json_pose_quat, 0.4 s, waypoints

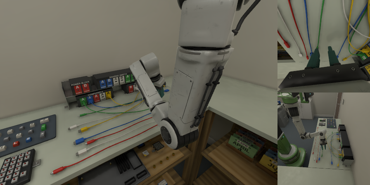R 683 -190 75, 12 -40 -91, 96 27 1, 30. Base. Camera 167 245 419, 78 -44 -45, -51 -86 -3
{"arm": {"position": [0.683, -0.190, 0.075], "rotation": [0.171, 0.591, 0.778, -0.126], "gripper": 0.030}, "base": [0.000, 0.000, 0.000]}

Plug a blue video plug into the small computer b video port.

{"arm": {"position": [0.632, -0.297, 0.063], "rotation": [0.149, 0.704, 0.676, -0.155]}}
